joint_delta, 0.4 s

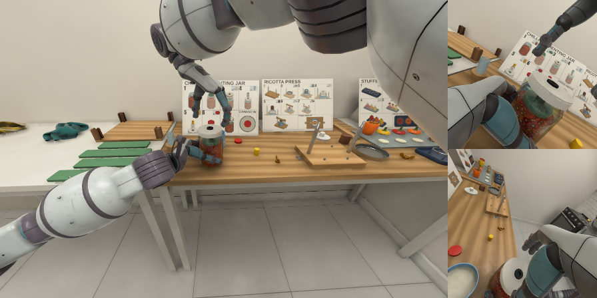R joints 162 -18 -125 52 -49 115 -23, 748 195 197, 2 2 -100, -26 -97 -3, 106, tips 21 -5 154, 30 121 155, 6 122 155. L joints 65 57 -32 134 16 -65 126, 738 200 46, 61 -64 -47, -73 -69 -1, 89, tips 23 0 155, 29 -110 155, 5 -110 155. Torso joints 270. Camera 267 22 380, 82 21 -53, 25 -97 0

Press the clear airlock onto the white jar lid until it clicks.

R503504523519458489484488t500507500i500492500m500493500 L499500502500505498504485t503469501i499523498m500511499
